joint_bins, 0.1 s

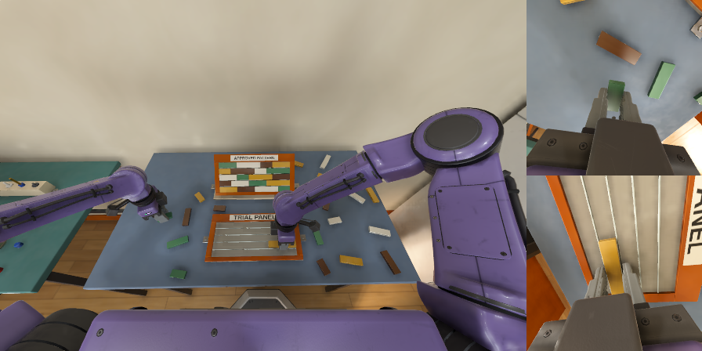R joints 116 15 42 120 -58 -51 5, 326 -69 28, -15 0 -99, 99 2 -15, 26. L joints 139 76 21 119 -68 -79 -9, 407 365 72, 0 0 -100, -93 -38 0, 22. Torso joints 816. Base. Head 0 52. Camera 125 1 665, 62 0 -78, 0 -100 0

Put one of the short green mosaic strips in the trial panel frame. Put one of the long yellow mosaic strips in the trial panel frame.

128 128 128 128 128 128 128 109 129 129 128 128 128 128 128 37 128 128 128 128 128 128
